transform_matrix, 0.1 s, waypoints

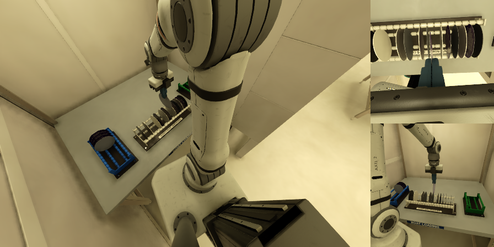R 455 -5 224, 0 1 -100, 37 -93 -1, 0. Camera -14 117 682, 48 -25 -84, -46 -89 0
matrix: 0.931 0.366 0.001 0.455 0.366 -0.930 0.011 -0.005 0.005 -0.010 -1.000 0.224; gripper: 0.000

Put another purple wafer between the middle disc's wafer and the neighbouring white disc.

matrix: 0.939 0.343 -0.001 0.455 0.343 -0.939 0.002 -0.012 0.000 -0.003 -1.000 0.140
